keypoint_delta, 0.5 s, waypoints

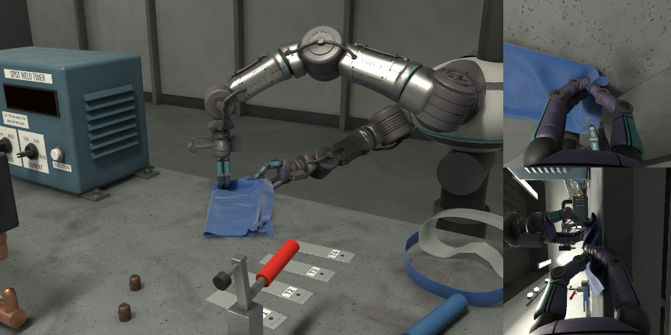R 5 394 1058, -87 2 -50, -2 100 7, 0, tips 0 0 96, 8 3 98, -8 10 95. L -66 392 1027, 0 100 0, -19 0 98, 0, tips 0 8 96, 8 -2 97, -8 -2 96. Camera 1272, -1 33 94, 100 2 0

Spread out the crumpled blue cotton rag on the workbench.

R495460502511528481509526491t500506497i500491496m500499499 L503480492498499500501499501t500485493i500511494m500510494
